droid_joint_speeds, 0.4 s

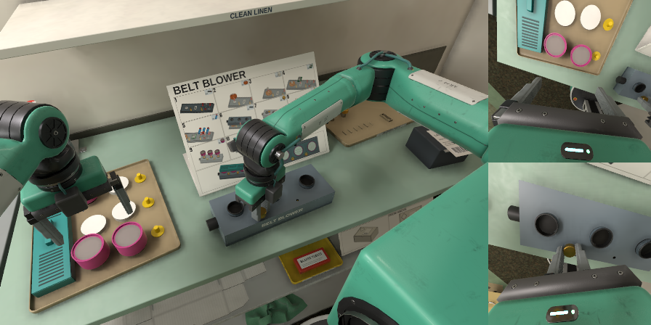R joints 87 9 -90 110 -93 90 84, 421 75 64, 0 0 -100, 28 -96 0, 23. L joints 111 72 -98 114 101 -98 43, 491 389 187, 0 0 -100, 0 -100 0, 110. Torso joints 554. Base. Camera 96 294 610, 62 -35 -70, -52 -85 -4

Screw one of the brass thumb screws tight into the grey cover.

[-0.04, 0.00, 0.04, 0.00, -0.02, 0.04, 2.09, 1.00, 0.00, 0.00, 0.00, 0.00, 0.00, 0.00, 0.00, 0.00, 0.000, 0.000, 0.000, 0.000]
